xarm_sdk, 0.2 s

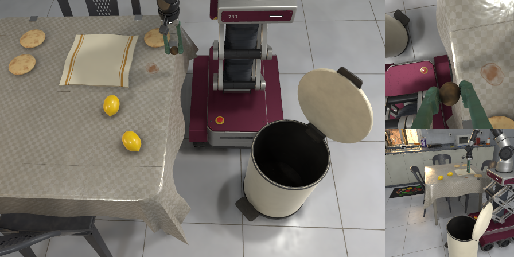R 314 -269 867, 0 -1 -100, 5 -100 1, 29. Camera 1163 -106 1745, -50 -7 -86, -5 100 -6
arm.set_servo_cartesian([314.1, -268.5, 866.8, 179.4, 0.1, 3.0])
arm.set_gripper_position(259)

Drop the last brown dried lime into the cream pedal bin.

arm.set_servo_cartesian([343.0, -222.8, 872.5, 179.8, 0.0, 3.0])
arm.set_gripper_position(212)
